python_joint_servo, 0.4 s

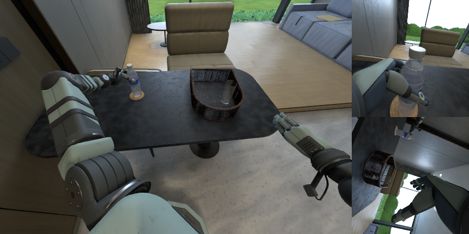R joints 144 41 23 130 -23 22 -129, 519 -79 277, 88 14 -46, -1 96 28, 81, tips 12 -11 103, 18 89 104, 3 90 105, -10 90 102. L joints 141 70 -28 61 -34 -5 21, 497 694 149, 76 -35 -54, -44 -90 -4, 81, tips 12 10 103, 18 -89 104, 4 -89 106, -10 -90 103. Torso joints 650. Camera 113 50 628, 49 40 -78, 63 -78 0
right.servo_j([2.508, 0.721, 0.402, 2.269, -0.405, 0.378, -2.249])
right.gripper.move(0.081)
right.move_thumb(0.012, -0.011, 0.103)
right.move_index(0.018, 0.089, 0.104)
right.move_middle(0.003, 0.090, 0.105)
right.move_ring(-0.010, 0.090, 0.102)
left.servo_j([2.453, 1.217, -0.484, 1.066, -0.591, -0.085, 0.370])
left.gripper.move(0.081)
left.move_thumb(0.012, 0.010, 0.103)
left.move_index(0.018, -0.089, 0.104)
left.move_middle(0.004, -0.089, 0.106)
left.move_ring(-0.010, -0.090, 0.103)
torso.move(0.650)

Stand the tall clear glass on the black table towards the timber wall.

right.servo_j([2.509, 0.722, 0.402, 2.271, -0.405, 0.379, -2.249])
right.move_index(0.018, 0.088, 0.105)
right.move_ring(-0.010, 0.089, 0.102)
left.servo_j([2.511, 1.222, -0.561, 1.067, -0.618, -0.097, 0.377])
left.gripper.move(0.080)
left.move_thumb(0.012, 0.011, 0.104)
left.move_middle(0.004, -0.089, 0.105)
